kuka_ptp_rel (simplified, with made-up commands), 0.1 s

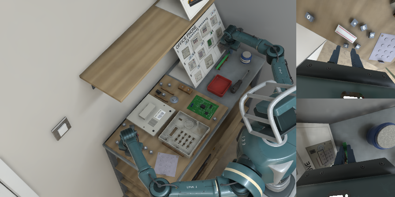R joints 89 60 -103 49 86 -77 -98, 509 -610 32, 0 -22 -98, -100 2 -1, 10. L joints 90 41 -93 71 -89 87 -41, 565 286 68, 0 0 -100, -95 -32 1, 33. Torso joints 369. Base. Camera -26 770 1639, 38 -42 -82, -81 -59 -8

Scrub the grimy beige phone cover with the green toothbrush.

R: PTP_REL {A1 1.74, A2 0.98, A3 0.49, A4 1.30, A5 -0.65, A6 -2.38, A7 2.42}
R: GRIP(0.3)
